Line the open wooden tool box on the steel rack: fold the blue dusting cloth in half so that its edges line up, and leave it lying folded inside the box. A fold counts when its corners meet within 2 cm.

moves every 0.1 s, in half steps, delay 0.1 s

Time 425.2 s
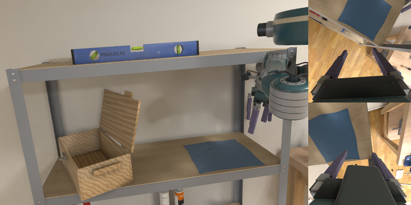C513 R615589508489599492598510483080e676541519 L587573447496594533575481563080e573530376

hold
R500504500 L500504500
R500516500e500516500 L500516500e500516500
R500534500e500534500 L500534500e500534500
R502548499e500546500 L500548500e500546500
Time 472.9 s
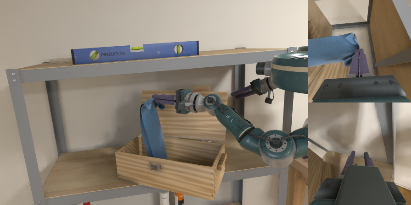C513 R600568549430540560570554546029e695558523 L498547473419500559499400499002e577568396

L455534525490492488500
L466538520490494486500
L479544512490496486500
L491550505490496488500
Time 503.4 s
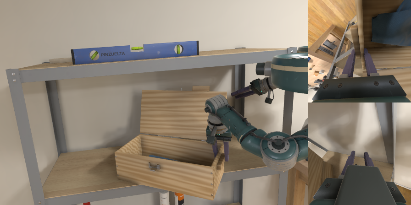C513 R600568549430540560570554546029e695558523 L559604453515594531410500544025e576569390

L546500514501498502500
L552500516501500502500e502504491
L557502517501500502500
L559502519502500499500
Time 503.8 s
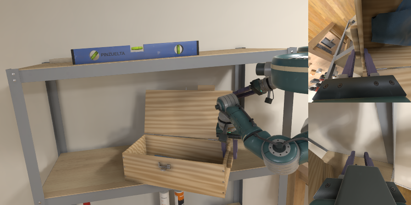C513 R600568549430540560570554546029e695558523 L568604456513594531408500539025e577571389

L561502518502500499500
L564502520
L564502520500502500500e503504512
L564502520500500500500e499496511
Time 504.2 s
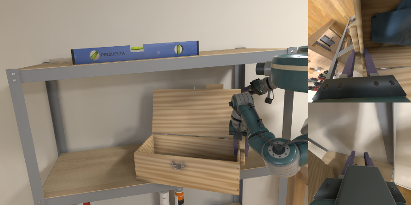C513 R600568549430540560570554546029e695558523 L580604459512594532407499536025e578573390

L561502518
L561502516500502500500
L559502517502502499500
L552502515501500498500
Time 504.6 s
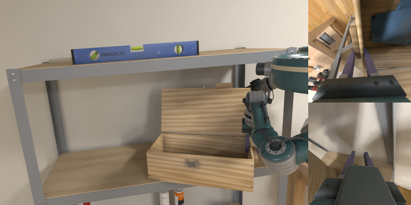C513 R600568549430540560570554546029e695558523 L592604463511594532406499533025e579573394

L546502516e503498520
L541502513e498490515
L536502511500502500500e499492513
L525502508
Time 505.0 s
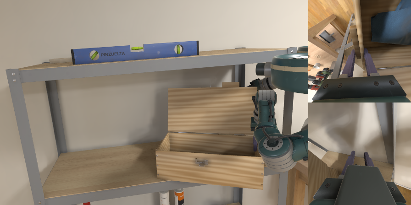C513 R600568549430540560570554546029e695558523 L600604465510594532405499531025e580573398

hold
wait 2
L504502501500504500523
hold
hold
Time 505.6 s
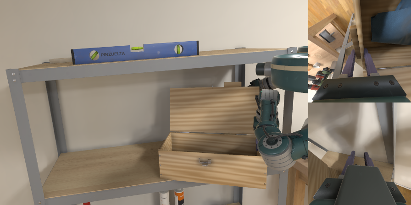C513 R600568549430540560570554546029e695558523 L602604466510594532405499531025e580573399

hold
hold
hold
hold
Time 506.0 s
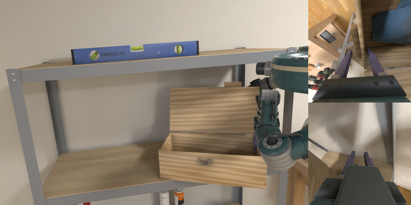C513 R600568549430540560570554546029e695558523 L602605466510594532405499532048e580573399

hold
L495484495
L492456486500496500500e484468494
L478440479499492502500e473442487
L459444478495492505500e472432483
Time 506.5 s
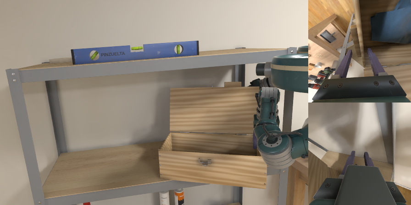C513 R600568549430540560570554546029e695558523 L601601464510594533405499532048e579570399

L438466478488494510500e479436485
L421492478479496514500e488450495
L413514479471498514500e495460504
L421528478468500511500e499464519
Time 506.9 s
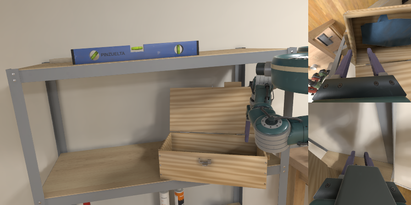C513 R600568549430540560570554546029e695558523 L589593460502597525404495527048e574557396

L429538478465500510500e503474524
L429542478463500508500e506474538
L433546482463500508500
L437550482463500508500
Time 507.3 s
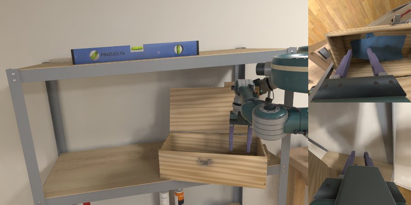C513 R600568549430540560570554546029e695558523 L574600456496600500404496528048e575551401

L446556484465500508497
L452562484464498506500
L466550489473500506500
hold
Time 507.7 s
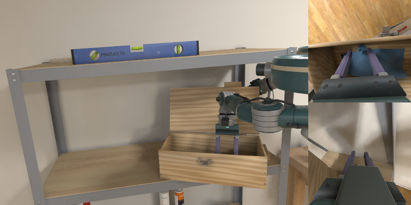C513 R600568549430540560570554546029e695559523 L561611452492596474404500528046e580553414

L496508499
hold
hold
hold
